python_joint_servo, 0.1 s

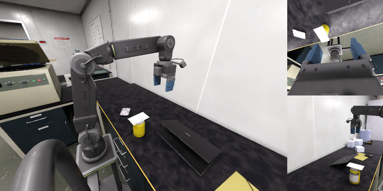R joints 4 4 79 0 96 -4, 366 -74 401, 2 0 -100, 0 -100 0, 82. Camera 65 -420 567, 44 78 -44, 87 -49 0
arm.servo_j([0.069, 0.078, 1.371, -0.002, 1.677, -0.069])
arm.gripper.move(0.082)

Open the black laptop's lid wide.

arm.servo_j([0.104, 0.026, 1.551, -0.017, 1.489, -0.113])
arm.gripper.move(0.042)
